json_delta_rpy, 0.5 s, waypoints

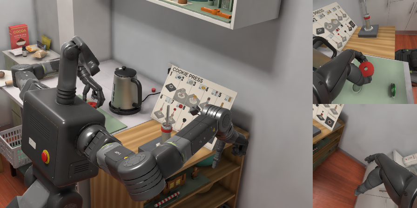R 369 -467 331, 0 0 -100, 100 0 0, 96, tips 15 -12 123, 23 106 124, 6 106 125, -10 40 66, -21 39 60. L 420 431 123, -33 -24 -91, -61 80 1, 48, tips 14 -15 124, 25 -76 126, 6 -79 125, -9 -41 57, -21 -40 52. Base. Camera -555 -1137 1114, 59 66 -47, 76 -65 4

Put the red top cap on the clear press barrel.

{"right": {"position": {"x": -0.3, "y": -0.1, "z": 0.0}, "rotation": {"roll": 0.1, "pitch": 0.0, "yaw": 0.0}, "thumb": {"thumb_x": -0.1, "thumb_y": 0.3, "thumb_z": 0.1}, "index": {"index_x": -0.6, "index_y": 0.1, "index_z": 0.0}, "middle": {"middle_x": -0.7, "middle_y": 0.0, "middle_z": 0.0}, "ring": {"ring_x": -0.1, "ring_y": 0.0, "ring_z": -0.2}, "little": {"little_x": 0.2, "little_y": 0.0, "little_z": 0.0}}, "left": {"position": {"x": 31.5, "y": -107.8, "z": 76.2}, "rotation": {"roll": -0.1, "pitch": 0.0, "yaw": 34.8}, "grip": 0.34, "thumb": {"thumb_x": 3.6, "thumb_y": -22.4, "thumb_z": -4.1}, "index": {"index_x": -2.9, "index_y": 19.6, "index_z": -4.1}, "middle": {"middle_x": -0.2, "middle_y": 3.0, "middle_z": -0.4}, "ring": {"ring_x": -1.0, "ring_y": -0.9, "ring_z": -0.8}, "little": {"little_x": 0.0, "little_y": -1.0, "little_z": -0.9}}, "base": {"forward": -0.1, "left": 0.1, "turn_left": 0.0}}
